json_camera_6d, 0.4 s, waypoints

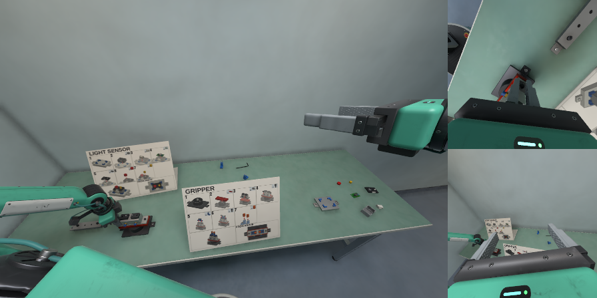R 201 -64 280, -51 -27 82, 86 -24 46, 110. L -487 337 690, 0 77 64, -53 -54 65, 14. Base. Head 15 40. Camera 1636, 0 -77 -64
{"right": {"position": [0.201, -0.064, 0.280], "rotation": [-0.074, -0.934, -0.350, 0.856, -0.240, 0.458], "gripper": 0.110}, "left": {"position": [-0.487, 0.337, 0.690], "rotation": [-0.846, 0.346, -0.406, -0.533, -0.543, 0.649], "gripper": 0.014}, "base": [0.000, 0.000, 0.000], "head": [0.267, 0.690]}

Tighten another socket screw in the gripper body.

{"right": {"position": [0.201, -0.064, 0.280], "rotation": [-0.073, -0.933, -0.351, 0.856, -0.240, 0.458], "gripper": 0.110}, "left": {"position": [-0.487, 0.336, 0.691], "rotation": [-0.897, 0.287, -0.337, -0.442, -0.574, 0.689], "gripper": 0.014}, "base": [0.000, 0.000, 0.000], "head": [0.267, 0.690]}
